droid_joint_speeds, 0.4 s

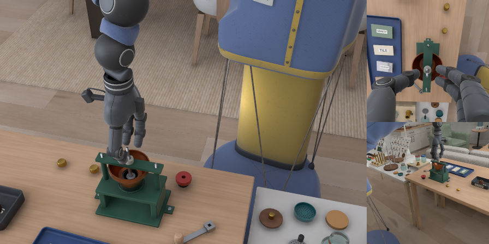R joints 124 34 -122 109 -70 22 -28, 738 -189 206, 0 0 -100, -99 -15 0, 36, tips 0 -30 176, 15 28 178, -15 28 178. Torso joints 583. Camera 1332 227 925, -68 -31 -67, -41 91 0

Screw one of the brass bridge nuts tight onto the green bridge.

[0.17, 0.09, -0.05, 0.01, -0.05, 0.11, -0.36, 0.83, 0.000, 0.013, 0.000, 0.000, -0.013, 0.000, 0.000, -0.010, 0.000, 0.001]
